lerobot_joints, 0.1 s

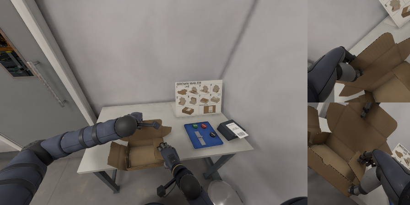R joints -29 11 -22 134 -15 -41 16, 375 -92 861, 42 13 -90, 88 21 43, 76, tips 15 0 124, 22 91 126, 4 92 125, -13 93 122, -28 92 108. L joints 62 26 -74 122 25 -95 73, 489 16 997, 14 -2 -99, -98 15 -15, 0, tips 15 -42 124, 20 -54 125, 4 -53 125, -12 -51 121, -28 -50 108. Torso joints 734. Base. Camera 133 -12 1456, 76 -11 -64, -14 -99 0
{"right_j1.pos": -29.1, "right_j2.pos": 10.8, "right_j3.pos": -22.3, "right_j4.pos": 133.7, "right_j5.pos": -14.5, "right_j6.pos": -41.2, "right_j7.pos": 15.8, "right_grip.pos": 80, "right_thumb_x.pos": 15.2, "right_thumb_y.pos": 0.1, "right_thumb_z.pos": 124.1, "right_index_x.pos": 22.0, "right_index_y.pos": 91.5, "right_index_z.pos": 125.7, "right_middle_x.pos": 4.0, "right_middle_y.pos": 91.5, "right_middle_z.pos": 125.4, "right_ring_x.pos": -12.8, "right_ring_y.pos": 92.5, "right_ring_z.pos": 122.0, "right_little_x.pos": -27.5, "right_little_y.pos": 92.4, "right_little_z.pos": 108.1, "left_j1.pos": 62.4, "left_j2.pos": 25.8, "left_j3.pos": -73.8, "left_j4.pos": 121.9, "left_j5.pos": 25.4, "left_j6.pos": -94.7, "left_j7.pos": 73.2, "left_grip.pos": 0, "left_thumb_x.pos": 14.5, "left_thumb_y.pos": -41.5, "left_thumb_z.pos": 124.2, "left_index_x.pos": 20.1, "left_index_y.pos": -54.1, "left_index_z.pos": 125.4, "left_middle_x.pos": 4.3, "left_middle_y.pos": -53.0, "left_middle_z.pos": 124.6, "left_ring_x.pos": -12.1, "left_ring_y.pos": -51.1, "left_ring_z.pos": 121.2, "left_little_x.pos": -28.4, "left_little_y.pos": -49.9, "left_little_z.pos": 108.2, "t1.pos": 734.3, "forward.pos": 0.0, "left.pos": 0.0, "turn_left.pos": 0.0}

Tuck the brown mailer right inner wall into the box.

{"right_j1.pos": -26.4, "right_j2.pos": 12.0, "right_j3.pos": -22.7, "right_j4.pos": 133.2, "right_j5.pos": -13.0, "right_j6.pos": -43.9, "right_j7.pos": 16.1, "right_grip.pos": 76, "right_thumb_x.pos": 15.2, "right_thumb_y.pos": 3.1, "right_thumb_z.pos": 125.1, "right_index_x.pos": 22.2, "right_index_y.pos": 91.0, "right_index_z.pos": 125.8, "right_middle_x.pos": 4.0, "right_middle_y.pos": 91.5, "right_middle_z.pos": 125.4, "right_ring_x.pos": -12.8, "right_ring_y.pos": 92.0, "right_ring_z.pos": 121.1, "right_little_x.pos": -27.6, "right_little_y.pos": 94.0, "right_little_z.pos": 107.1, "left_j1.pos": 62.2, "left_j2.pos": 25.8, "left_j3.pos": -74.1, "left_j4.pos": 121.5, "left_j5.pos": 25.4, "left_j6.pos": -94.4, "left_j7.pos": 73.2, "left_grip.pos": 0, "left_thumb_x.pos": 14.4, "left_thumb_y.pos": -68.3, "left_thumb_z.pos": 111.6, "left_index_x.pos": 19.1, "left_index_y.pos": -32.9, "left_index_z.pos": 115.4, "left_middle_x.pos": 4.6, "left_middle_y.pos": -48.0, "left_middle_z.pos": 122.3, "left_ring_x.pos": -11.5, "left_ring_y.pos": -47.8, "left_ring_z.pos": 119.9, "left_little_x.pos": -27.1, "left_little_y.pos": -49.4, "left_little_z.pos": 108.5, "t1.pos": 733.9, "forward.pos": 0.0, "left.pos": 0.0, "turn_left.pos": 0.0}
